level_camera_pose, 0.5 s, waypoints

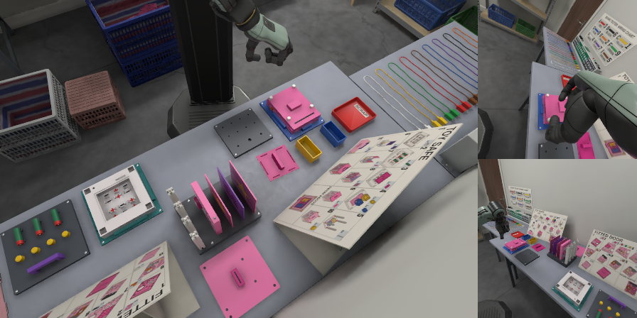R 95 598 637, -1 100 1, 100 1 4, 24, tips 22 26 129, 22 86 130, 8 53 90, -13 48 80. Base. Camera 770, 1 89 45, 100 -1 0
R524650409499600501600501504024t500500500i500500500m500500500r500500500 B500500500

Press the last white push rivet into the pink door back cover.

done
